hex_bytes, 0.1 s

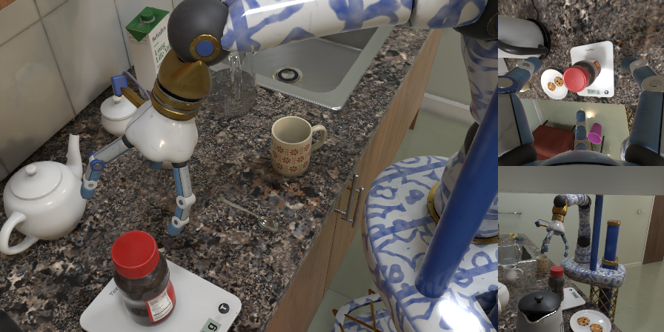R -158 542 450, -40 91 -13, 86 42 29, 122, tips 0 -69 147, 60 35 147, -60 34 147. Camera 796, -1 74 67, 100 2 0

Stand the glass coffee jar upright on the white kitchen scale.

8518267C380080080023C800800800800800800800800800
